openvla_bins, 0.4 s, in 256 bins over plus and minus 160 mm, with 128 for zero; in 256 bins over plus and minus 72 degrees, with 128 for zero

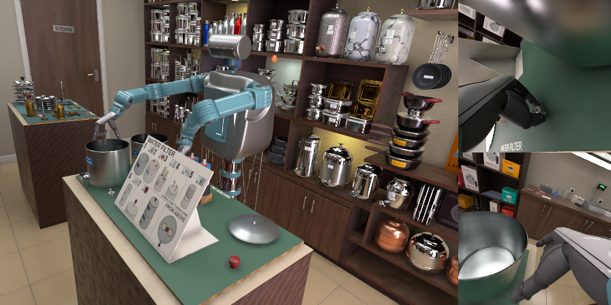R -585 -60 1415, 11 99 2, -89 10 -44, 71, tips 16 -13 123, 15 104 124, 6 43 75. L -224 106 1451, 23 96 17, 46 -27 84, 8, tips 14 -30 125, 15 -62 125, 7 -45 65. Base. Camera 632, 7 -94 -34

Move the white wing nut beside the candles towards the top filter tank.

128 128 128 128 128 128 189 128 128 128 128 128 128 128 128 128 128 127 128 128 128 128 23 128 134 130 127 122 129 128 128 128 128 128 128
